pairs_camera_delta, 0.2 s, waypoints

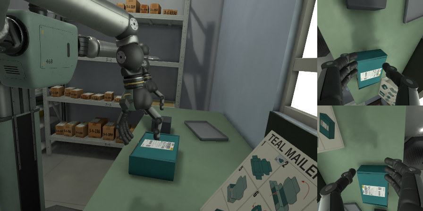R -50 91 588, 13 97 19, -98 9 19, 69, tips 0 -44 145, 23 43 147, 0 43 147, -23 43 147. L -23 19 983, 26 96 -5, 94 -26 -23, 59, tips 0 39 145, 23 -38 147, 0 -38 147, -23 -38 147. Base. Camera 1218, 7 -97 -23

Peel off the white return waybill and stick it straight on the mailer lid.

done
